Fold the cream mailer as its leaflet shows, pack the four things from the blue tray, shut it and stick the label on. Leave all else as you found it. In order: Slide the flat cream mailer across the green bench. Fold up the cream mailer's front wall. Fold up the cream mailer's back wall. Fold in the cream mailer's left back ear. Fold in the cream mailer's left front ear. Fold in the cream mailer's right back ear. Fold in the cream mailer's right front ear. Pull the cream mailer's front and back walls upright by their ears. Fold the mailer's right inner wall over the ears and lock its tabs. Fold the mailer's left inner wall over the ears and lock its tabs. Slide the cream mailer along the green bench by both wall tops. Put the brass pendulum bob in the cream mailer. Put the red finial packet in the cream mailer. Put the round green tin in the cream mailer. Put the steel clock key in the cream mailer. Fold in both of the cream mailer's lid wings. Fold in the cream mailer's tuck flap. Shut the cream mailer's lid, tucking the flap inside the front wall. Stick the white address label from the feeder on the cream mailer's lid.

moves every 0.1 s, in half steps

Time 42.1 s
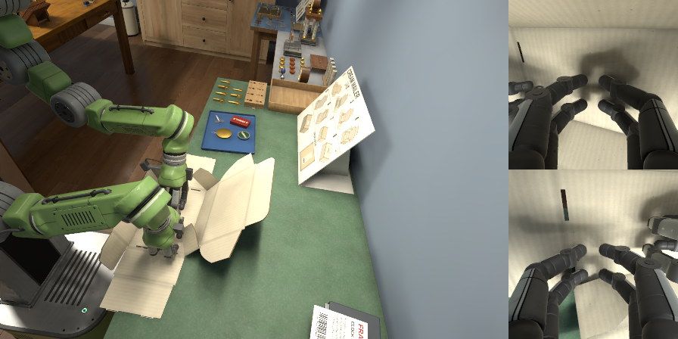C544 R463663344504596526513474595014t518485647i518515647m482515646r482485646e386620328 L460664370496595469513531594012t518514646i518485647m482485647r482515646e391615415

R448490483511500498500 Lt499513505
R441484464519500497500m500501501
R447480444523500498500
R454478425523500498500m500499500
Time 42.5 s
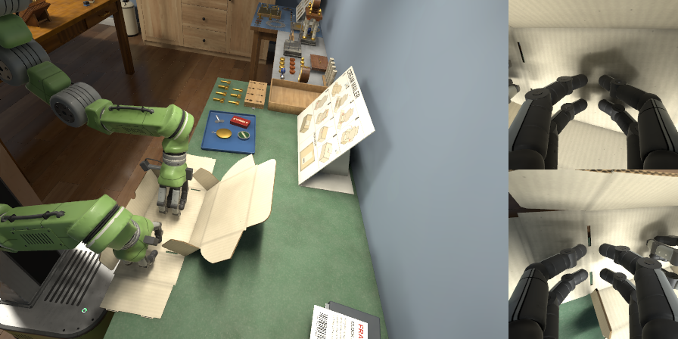C544 R451659335506592539513461591014t518485647i518515647m482516647r482485646e375623325 L460664370496595470513531594012t518514646i518485647m482485647r482515647e391615415

R458480414525498498500 Lt499513504
R454486411531498497500
R443496417541498497500
R429512429554498495500
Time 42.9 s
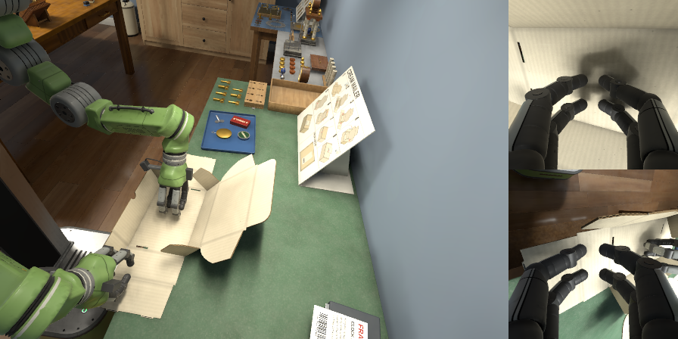C544 R441656320508581557511442581014t518485647i518515647m482515647r482485646e369621318 L460664370496595470513531594012t518514646i518485647m482485647r482515647e391615415

R417520450556500493500
R410520479545500495500 Lr500508502
R419514511529500497500
R442508543514500498500
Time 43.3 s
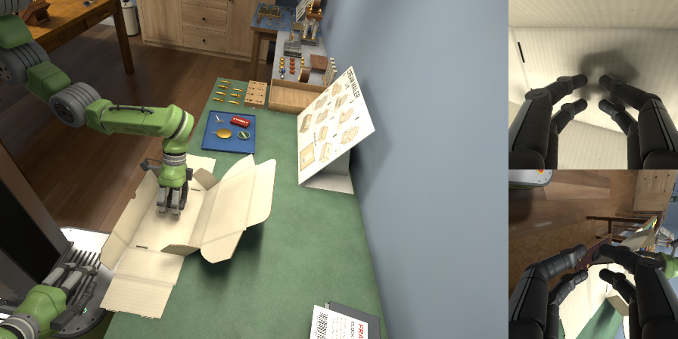C544 R423659315512558581508418557014t518485647i518515647m482515647r482485646e360615317 L460664370496595470513530594013t518514646i518485647m482485647r482515647e391615415

R469506564 Lt500513503
R494504570 Lr500507502
R513504553 Lt500513503
R528504517498500502500
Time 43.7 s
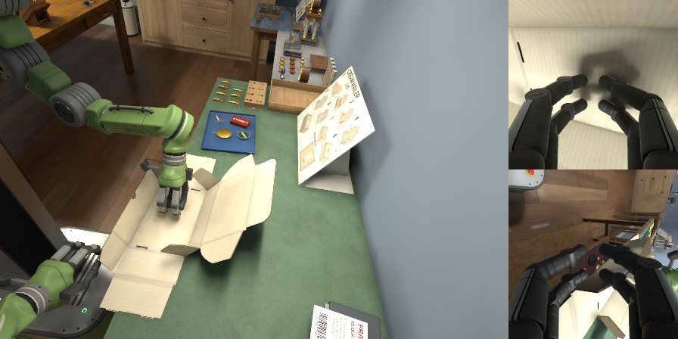C544 R421660328512557581508418556014t518485647i518515647m482515647r482485646e353618324 L460664370496595469513531594012t518514645i518485647m482485647r482515646e391615415

R540504491496500501500
R549502486490500500500 Lt500512504
R552502493486500502500
R552502503484500501500
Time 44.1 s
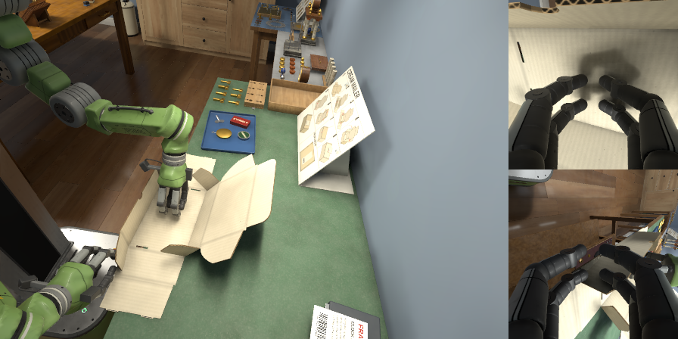C544 R431661325510563577508422563014t518485647i518515647m482515647r482485646e360619320 L460664370497595470513531594013t518514645i518485647m482485647r482515646e391615415

R551502513483502503500
R547502522483502503500 Lt500512505
R546502528484502501500
R549502533486500502500
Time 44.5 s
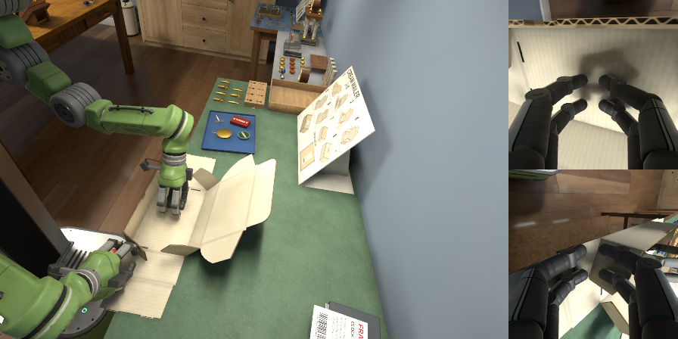C544 R441662330509572569510431571014t518485647i518515647m482514646r482485646e366620319 L460664370496595470513531594012t518514646i518485647m482485647r482515646e391615415

R553502533486500502500
R553502535486502502500 Lt500512504
R544500538486502500500
R523500542486500500500
